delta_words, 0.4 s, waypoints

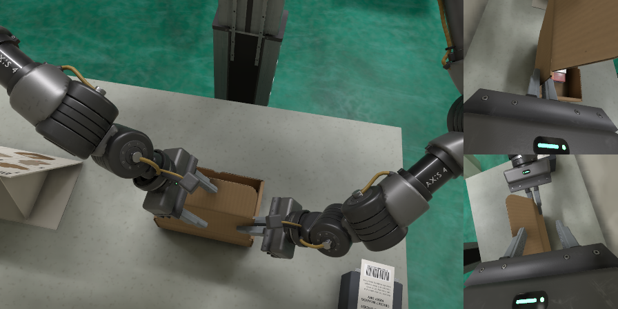R -30 662 207, 57 81 -15, -25 0 -97, 59. L 51 775 197, -74 64 19, 26 1 97, 6. Base. Camera 943, 3 90 43, 100 -3 0

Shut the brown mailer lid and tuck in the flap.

R right 8 down 45 away 29 tipaway 1 tipleft 2 close 5 L left 2 near 3 ccw 1 close 1 B500500500
